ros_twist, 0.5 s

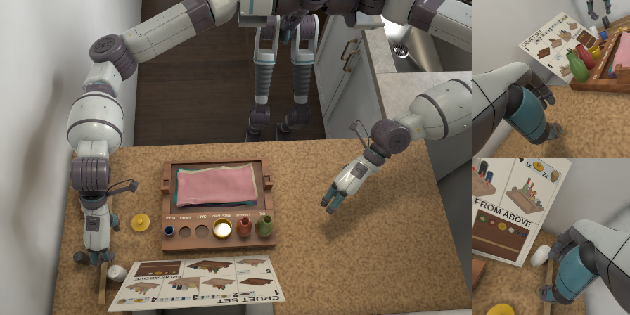R 829 -613 128, 1 2 -100, 98 -18 0, 58, tips 21 19 153, 30 97 155, 6 97 154. L 710 40 132, 23 -19 -95, -72 62 -30, 40, tips 21 -28 153, 30 -88 155, 6 -88 154. Base. Camera 1051 -296 1214, -41 4 -91, 2 100 3

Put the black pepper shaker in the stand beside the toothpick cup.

right_twist: {linear: {x: 0.045, y: -0.140, z: -0.011}, angular: {x: 0.00, y: -0.02, z: -0.19}}
right_gripper: {position: 0.058}
right_thumb: {thumb_x: 0.000, thumb_y: 0.000, thumb_z: 0.000}
right_index: {index_x: 0.000, index_y: 0.000, index_z: 0.000}
right_middle: {middle_x: 0.000, middle_y: 0.000, middle_z: 0.000}
left_twist: {linear: {x: 0.000, y: 0.000, z: 0.000}, angular: {x: 0.00, y: 0.00, z: 0.00}}
left_gripper: {position: 0.040}
left_thumb: {thumb_x: 0.000, thumb_y: 0.000, thumb_z: 0.000}
left_index: {index_x: 0.000, index_y: 0.000, index_z: 0.000}
left_middle: {middle_x: 0.000, middle_y: 0.000, middle_z: 0.000}
cmd_vel: {linear: {x: 0.000, y: 0.000}, angular: {z: 0.000}}
